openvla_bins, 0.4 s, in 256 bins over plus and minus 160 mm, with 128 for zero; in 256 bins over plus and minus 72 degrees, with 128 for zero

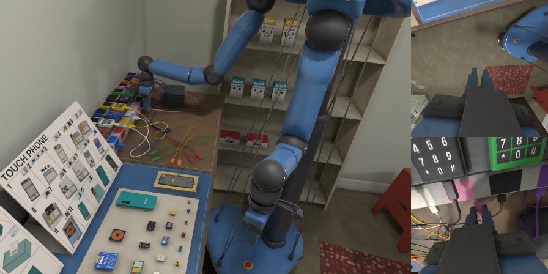R -292 -151 1530, -8 83 55, 10 -54 83, 15. L 131 273 836, -8 83 56, 49 -45 75, 13. Base. Camera 792, 8 -83 -55

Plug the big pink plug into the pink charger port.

124 139 116 128 128 128 0 128 128 128 128 128 128 36 128 128 128
